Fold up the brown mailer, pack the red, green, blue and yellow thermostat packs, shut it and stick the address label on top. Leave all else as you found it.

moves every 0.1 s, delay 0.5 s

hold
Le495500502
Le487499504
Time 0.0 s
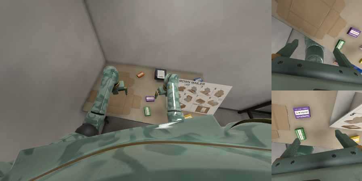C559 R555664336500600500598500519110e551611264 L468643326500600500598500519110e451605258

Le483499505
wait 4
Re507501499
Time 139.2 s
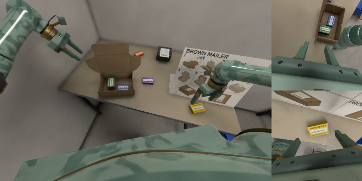C559 R598623307504598480598501521108e637539266 L422585357549587505510500401050e397547283

R503525493
R504535491
R503533491
R502526493
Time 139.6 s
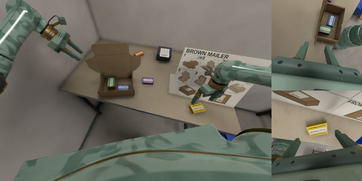C559 R598623307504598480598500521108e637539266 L422585357548587505510500401050e397547283

R502521495
R501515496
R500507498
hold
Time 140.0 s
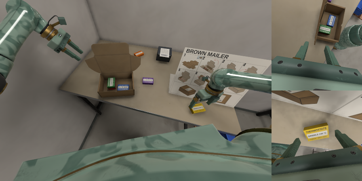C559 R599635304504598479598501521108e636543268 L422585357548587505510500401050e397547283

hold
R500500500500500500497
hold
R500499499500500500497
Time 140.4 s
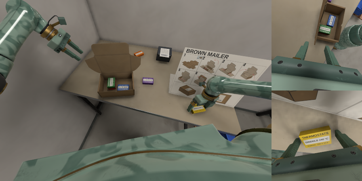C559 R600642302504598480598501521108e635545269 L422585357548587505510500401050e397547283

hold
R500500499500501500497
R500500500
R500500500500500500497
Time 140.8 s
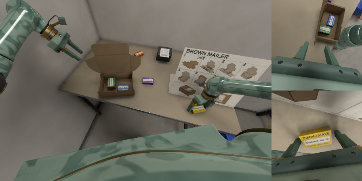C559 R600642302504598480598500521105e635545269 L422585357548587505510500401050e397547283

hold
R500499499500500500497
hold
R500500500500500500497
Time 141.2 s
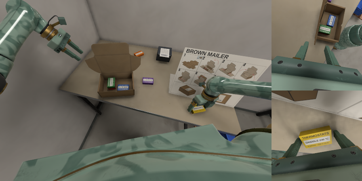C559 R600642302504598480598500520100e636545269 L422585357548587505510500401050e397547283

R500500500
R500500500500500500497
hold
R500499499500500500497
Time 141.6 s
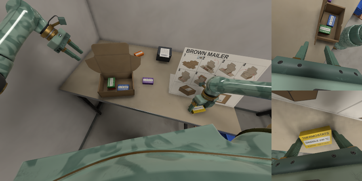C559 R600642302504598480598500520094e635545269 L422585357548587505510500401050e397547283

hold
R500500500500500500497
R500500500
R500500500500500500497
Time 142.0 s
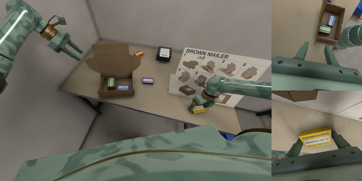C559 R600642302504598480598500520088e635545269 L422585357548587505510500401050e397547283

hold
R500499499500500500497
R500499499500500500497
R500494500500500500497
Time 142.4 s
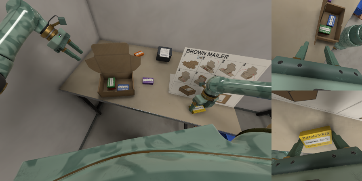C559 R600642302504598479598500520081e635545269 L422585357548587505510500401050e397547283

R500485500500500500497
R500475501
R500468502500500500497
R499464503
R499462504
R500470503
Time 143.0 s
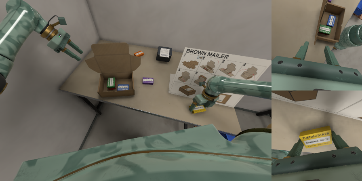C559 R600639302504598479598500521081e636544268 L422585357548587505510500401050e397547283

R500485501
hold
hold
R478498506501500500500 L500499500
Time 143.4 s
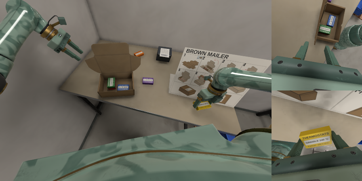C559 R599624303504598480598500521081e638538264 L422585357548587505510500401050e397547283

R456495512502501500500 L500499500
R446494516502501500500 L500500501
R446495516502502500500e483525537
R446495515502502501500e479522539
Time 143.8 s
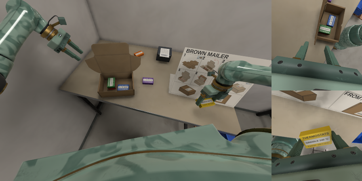C559 R599621304504598479598500521081e638537263 L422585357548587505510500401050e397547283

R447495514502501501500e474520540
R447495515502501501500
R447495515502501501500
R447495515502501500500
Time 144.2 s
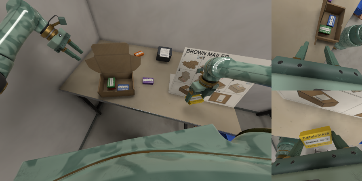C559 R579619309504598482598500519081e632547276 L422585357549587505510500401050e398547283

R447494515502501500500
R447494514502502501500
R447495514502502501500
R447495515502501501500
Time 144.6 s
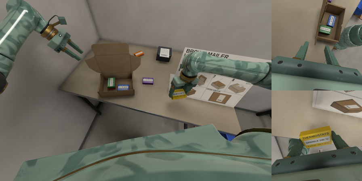C559 R559617315503599484599500517081e623553289 L422585357548587505510500401050e398547283

R447494515503501501500
R447494515
R447495515502501501500
R447495515502502501500e451502512
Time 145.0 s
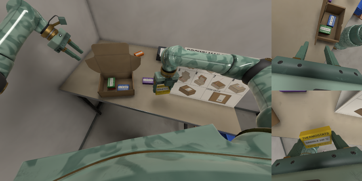C559 R534615322503599487599499515081e601558308 L422585357548587505510500401050e398547283

R448494515503502501500
R448494515
R449496515503501501500
R455507514
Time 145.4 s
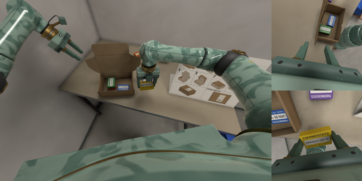C559 R511613328502599490599499513081e580557317 L422585357548587505510500401050e398547283

R464518512502501501500
R480530509
R494537506
R501537504
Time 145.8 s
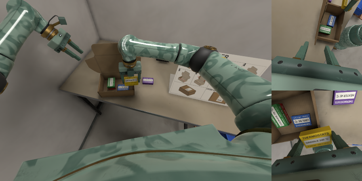C559 R488611334502600493599499511081e557556319 L422585357548587505510500401050e398547283

R501532504
R501526503
R501519501
R501510501
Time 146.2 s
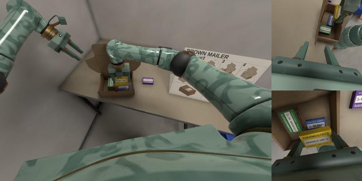C559 R478620337502600494599499510081e546560316 L422586357548587505510500401050e398547283

R501504500501500501510
R501500500
R501499500500500500500
hold
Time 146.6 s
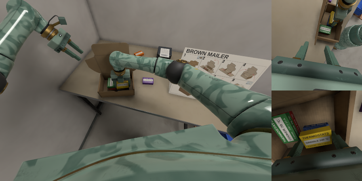C559 R478634339501600494599500510081e543568312 L422585357548587505510500401050e398547283

R500496499
R500479498
R501460496
R501451495
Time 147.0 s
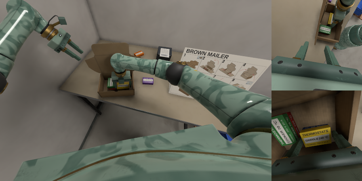C559 R478635339500600495599500510091e543568312 L422585357548587505510500401050e398547283

R501452495500499500497
R501458498500492500500
R501464502500485500497
R501467504500481500497
